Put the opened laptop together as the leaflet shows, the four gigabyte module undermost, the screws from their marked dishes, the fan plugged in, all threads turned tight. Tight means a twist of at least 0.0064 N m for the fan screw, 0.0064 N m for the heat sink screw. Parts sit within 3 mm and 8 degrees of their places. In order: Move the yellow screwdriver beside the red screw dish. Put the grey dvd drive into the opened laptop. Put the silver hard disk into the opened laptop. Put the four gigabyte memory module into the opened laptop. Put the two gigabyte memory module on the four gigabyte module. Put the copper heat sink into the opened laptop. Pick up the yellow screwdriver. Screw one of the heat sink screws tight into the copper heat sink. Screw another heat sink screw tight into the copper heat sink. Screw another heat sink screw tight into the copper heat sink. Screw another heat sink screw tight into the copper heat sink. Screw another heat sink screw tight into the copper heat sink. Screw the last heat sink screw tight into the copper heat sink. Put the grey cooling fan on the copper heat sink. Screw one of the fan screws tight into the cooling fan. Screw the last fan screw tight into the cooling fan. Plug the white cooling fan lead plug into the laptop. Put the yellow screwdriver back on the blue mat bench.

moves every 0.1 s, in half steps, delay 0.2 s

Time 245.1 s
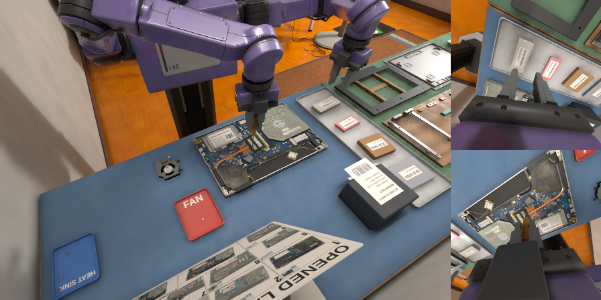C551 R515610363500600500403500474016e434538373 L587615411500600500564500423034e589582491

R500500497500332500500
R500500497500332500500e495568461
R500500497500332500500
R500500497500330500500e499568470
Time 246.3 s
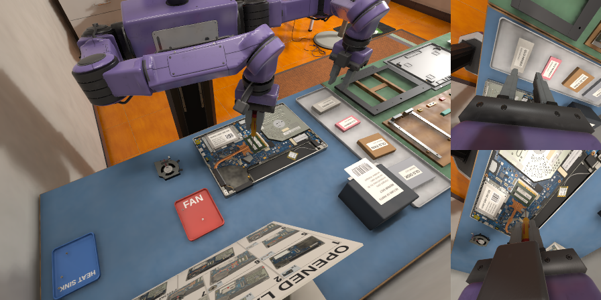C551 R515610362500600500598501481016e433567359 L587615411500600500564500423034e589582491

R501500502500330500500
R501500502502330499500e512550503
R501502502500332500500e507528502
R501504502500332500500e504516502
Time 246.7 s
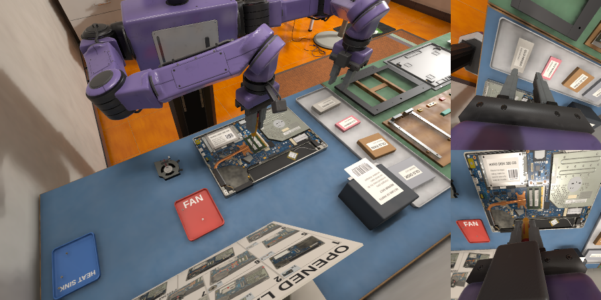C551 R516610362499600500576500566016e435577359 L587615411500600500564500423034e589582491

R500506503500340500500e500510500
R500512503500380500500
R498514501502436499500
R500512500500518500500
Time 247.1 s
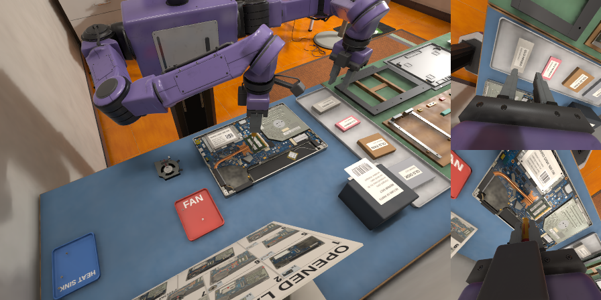C551 R516611362500600500497500600016e436581359 L587615411500600500564500423034e589582491

R499508498500588500500
R499504498500636500500e485448494
R500504497500658500500
R500504497500666500500e487440500
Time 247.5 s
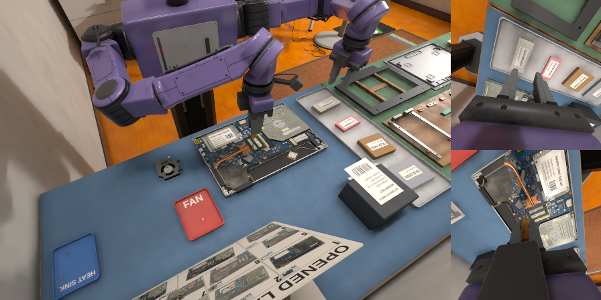C551 R516612362500600500485500599016e435580359 L587615411500600500564500423034e589583491

R499504498500670500500
R498504497500672500500e489436506
R498504497500672500500
R498504497500672500500e493438513
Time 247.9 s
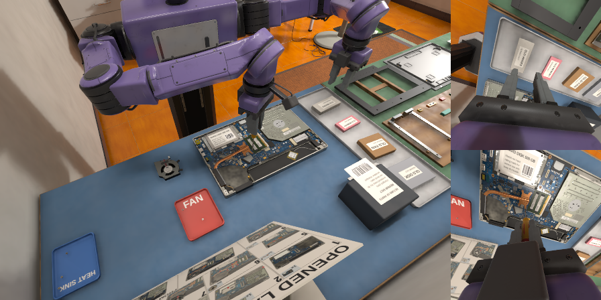C551 R516612362500600500563500577016e433571358 L587615411500600500564500423034e589582491

R497504500500672500500
R497504500500672500500e498438520
R497504500500670500500
R498504501500670500500e501438527
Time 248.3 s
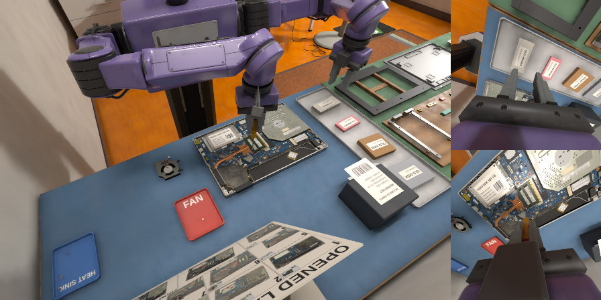C551 R515612362500600500600500498016e431561360 L587615411500600500564500423034e589582491

R498504501500670500500
R498504501501670502500e507438535
R498504501501670502500
R498504501501670502500e512442541
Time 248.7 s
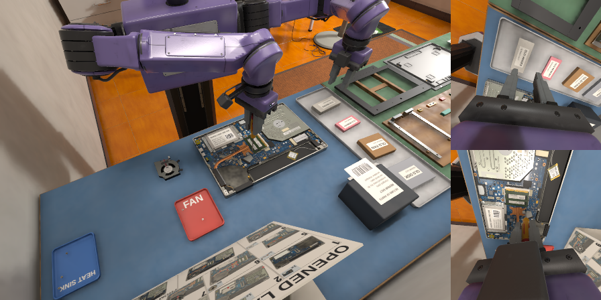C551 R515612362500600500561500421016e431551364 L587615411500600500564500423034e589582491

R500504503500670500500
R500504503500672500500e518448549
R500504503500672500500
R501504502500672500500e521460550
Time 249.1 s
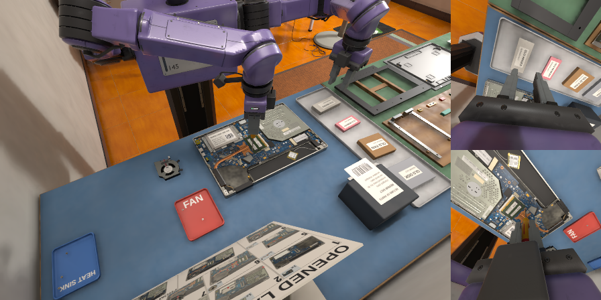C551 R515612362500600500476500403016e433541370 L587615411500600500564500423034e589582491

R501504502501670502500
R503504500501670502500
R503504500500670500500e531466562
R501504502500670500500
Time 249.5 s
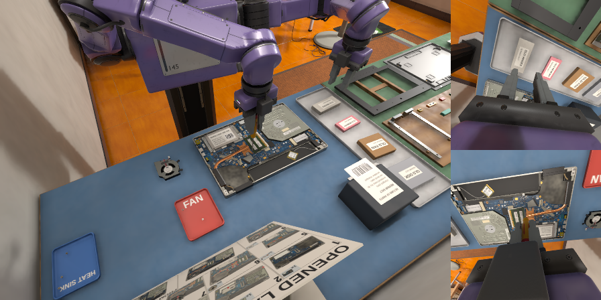C551 R515612363501600500409500459016e436534378 L587615411500600500564500423034e589582491

R502504499498670501500e522482541
R502504499500670500500e514492524
R502504499500662500500e509500511
R502504499500620500500
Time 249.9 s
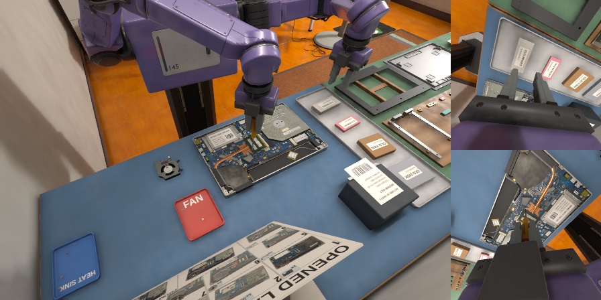C551 R515612363501600500411500545016e440529387 L587615411500600500564500423034e589582491

R500504500
hold
R500504500500510500500
hold
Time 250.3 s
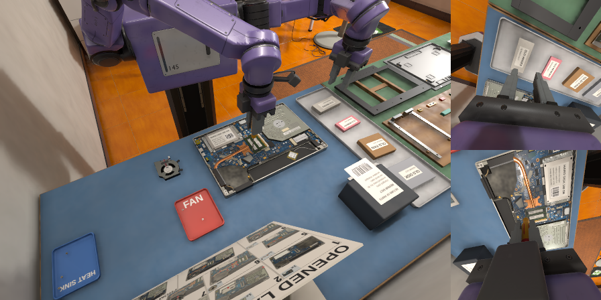C551 R516612362500600500462500592016e441529389 L587615411500600500564500423034e589582491

hold
R498494501500450500500
R498486501500400500500e476512460
R498484501500356500500e468522444
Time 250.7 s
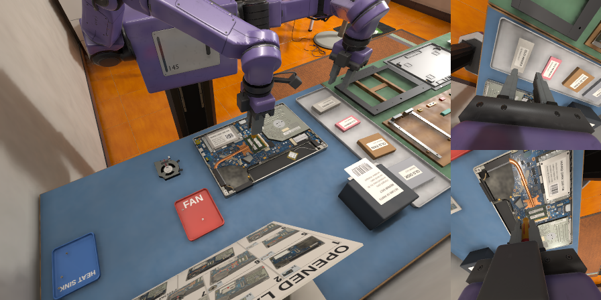C551 R516612362500600500466500594016e441529389 L587615411500600500564500423034e589582491

R498488501500340500500e468532434
R497494500500334500500e472538435
R497498500500332500500
R497498500500330500500e477546442
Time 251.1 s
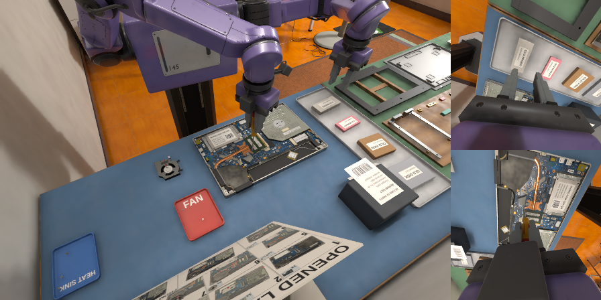C551 R515611363500600500419500559016e437531382 L587615411500600500564500423034e589582491

R497500500500330500500
R499500498500332500500e482558445
R498500497500332500500
R499500498500332500500e488564453
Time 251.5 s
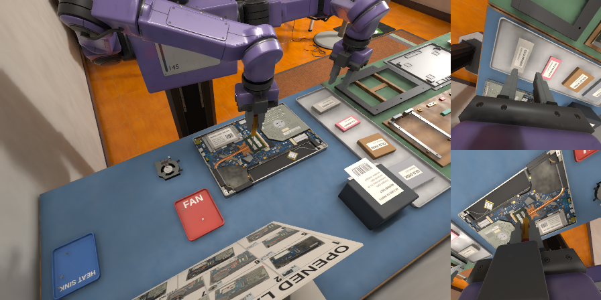C551 R515610363500600500404500473016e434538373 L587615411500600500564500423034e589582491

R499500498500330500500
R499500498500330500500e495566461
R500500497500330500500
R500500497500332500500e499568470
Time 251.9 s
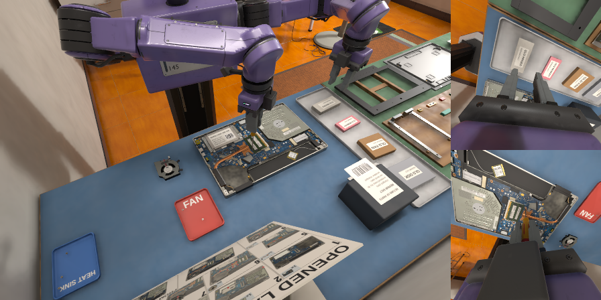C551 R515610363500600500460500408016e431547366 L587615411500600500564500423034e589582491

R500500497500332500500
R500500497500332500500e505570478
R502500499500330500500
R502500499500330500500e509572485
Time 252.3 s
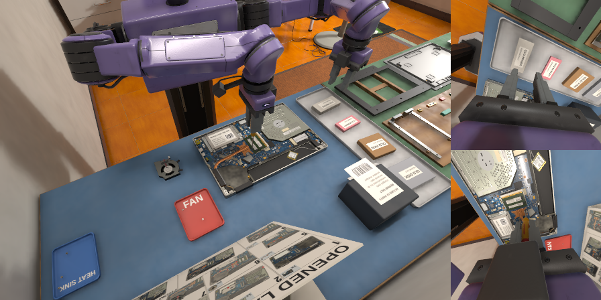C551 R515610362500600501547501412016e431557361 L587615411500600500564500423034e589582491

R502500499500330500500
R502500499500332500500e513568494
R503500500500332500500
R503500500500332500500e513570500
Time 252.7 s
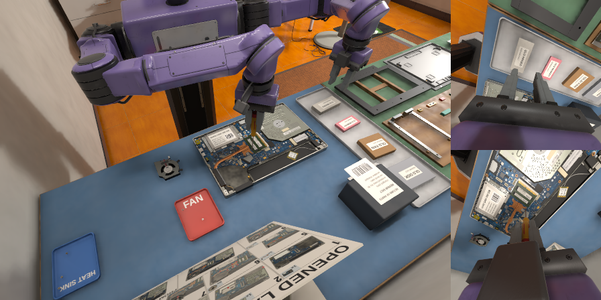C551 R515610362500600500598500482016e432567359 L587615411500600500564500423034e589582491

R501500502500330500500
R501500502502330499500e512552503
R501502502500330500500e508534504
R501504502500330500500e504516502
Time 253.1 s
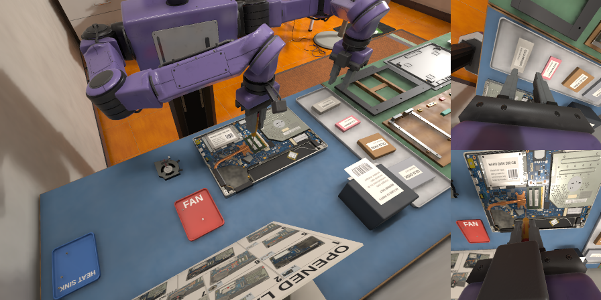C551 R516610362499600500576500565016e435577359 L587615411500600500564500423034e589582491

R500506503500340500500e500508500
R500512503500380500500
R498514501500438500500
R500512500500518500500
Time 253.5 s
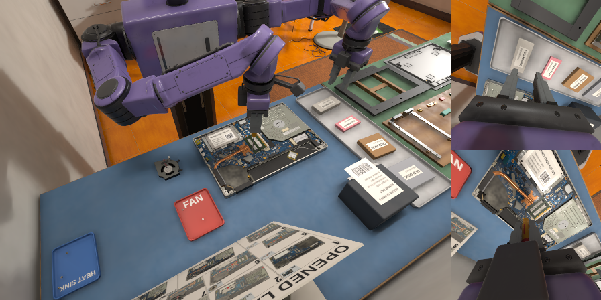C551 R516611362500600500497500600016e436581359 L587615411500600500564500423034e589582491

R499508498500588500500
R499504498500636500500e485446494
R499504498500658500500
R498504497500668500500e487438500
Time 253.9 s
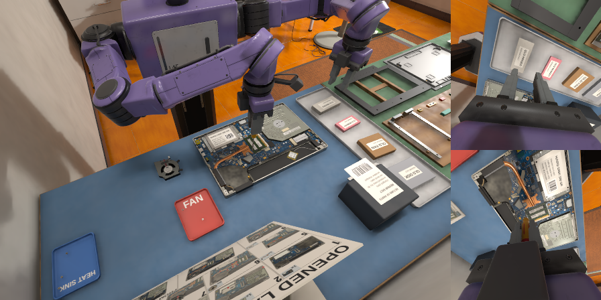C551 R516612362500600500485500599016e435580359 L587615411500600500564500423034e589582491

R498504497500670500500
R498504497500672500500e489440506
R498504497500670500500
R499504498500672500500e496436514
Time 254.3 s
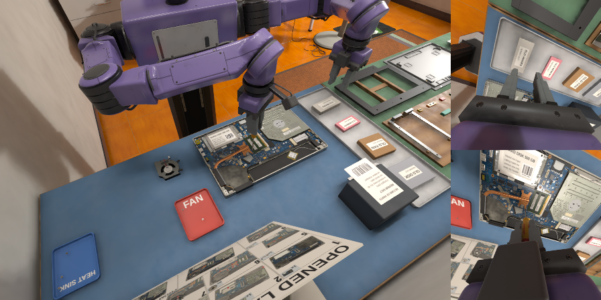C551 R516612362500600500564500577016e433571358 L587615411500600500564500423034e589582491

R497504500500670500500
R497504500500672500500e498436520
R497504500501670502500
R497504500501670502500e501440527
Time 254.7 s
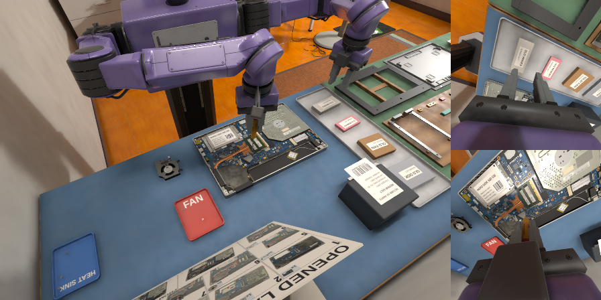C551 R515612362500600500600500498016e431561360 L587615411500600500564500423034e589582491

R498504501500670500500
R498504501500672500500e507438535
R498504501500672500500
R500504503501672502500e513442543
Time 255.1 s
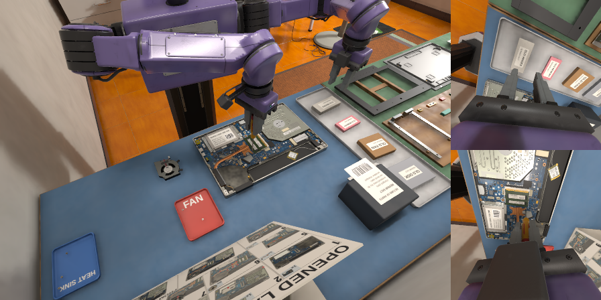C551 R515612362500600500561500421016e431551364 L587615411500600500564500423034e589582491

R500504503501670502500
R500504503501670502500e520448551
R501504502500670500500e520452551
R501504502500670500500e521460550
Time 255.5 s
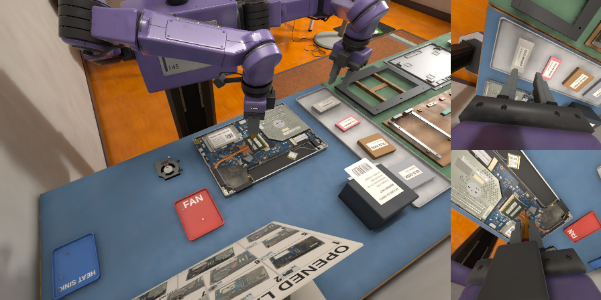C551 R515612362500600500476500403016e433541370 L587615411500600500564500423034e589582491

R501504502500670500500
R501504502500670500500e527464557
R503504500500670500500
R503504500500670500500e533472561
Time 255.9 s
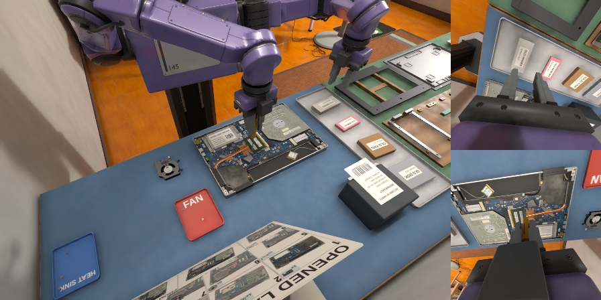C551 R515612363501600500409501458016e436534378 L587615411500600500564500423034e589582491

R502504499500670500500e525482544
R502504499500670500500e514492524
R502504499500662500500e510496513
R502504499500620500500
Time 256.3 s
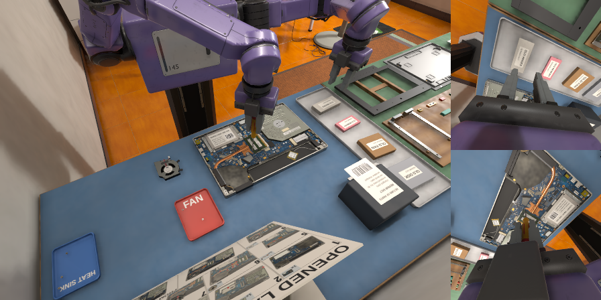C551 R515612363501600500411500545016e440529387 L587615411500600500564500423034e589582491

R500504500500572500500
R500504500
hold
hold
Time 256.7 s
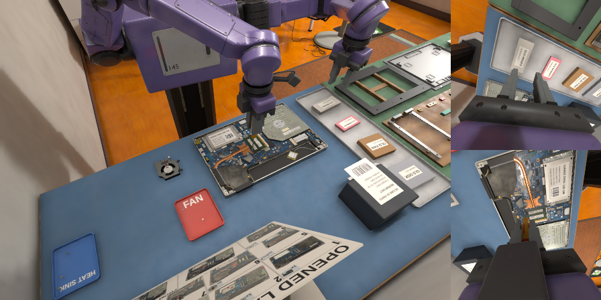C551 R516612362500600500462500592016e441529389 L587615411500600500564500423034e589582491

hold
hold
hold
R500494500500448500500
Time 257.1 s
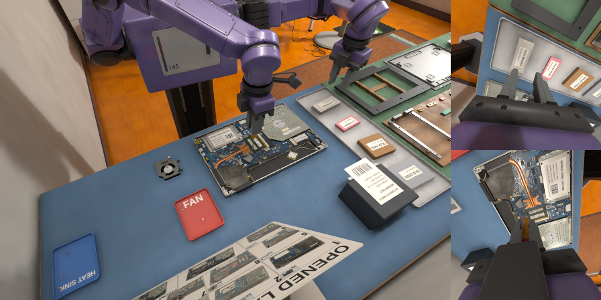C551 R516612363500600500467500594016e441528389 L587615411500600500564500423034e589582491

R498486501500398500500e478514459
R498484501501356502500e470524442
R498488501500340500500e468532436
R497494500500334500500e472540435
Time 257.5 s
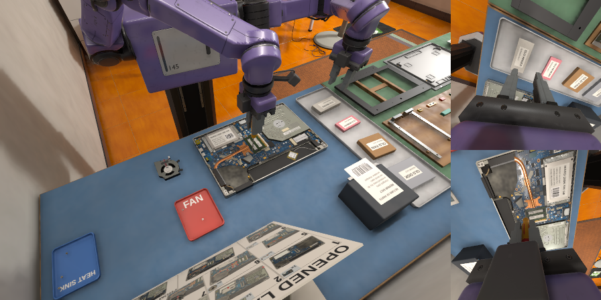C551 R516612363500600500450500586016e440529387 L587615411500600500564500423034e589582491

R497498500500332500500
R497498500500332500500e476548440
R497500500500332500500
R499500498500332500500e482556445
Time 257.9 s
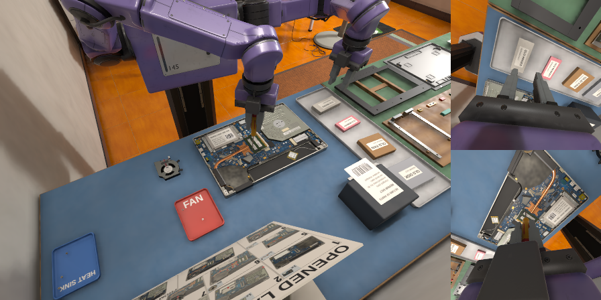C551 R515611363500600500402500518016e435534378 L587615411500600500564500423034e589582491

R498500497500330500500
R499500498500330500500e488562453
R499500498500330500500
R499504498500332500500e495570461
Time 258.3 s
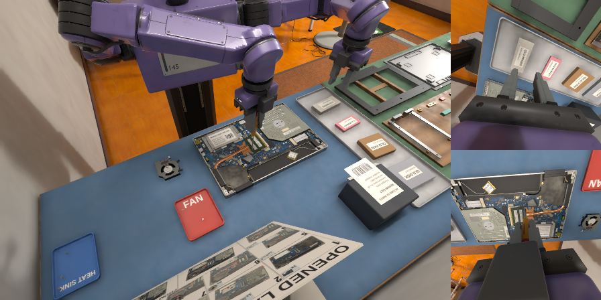C551 R515610363500600500424500435016e432542369 L587615411500600500564500423034e589582491

R499508496500340500500
R500512497500382500500
R500516497500436500500
R500512500500514500500e502502499
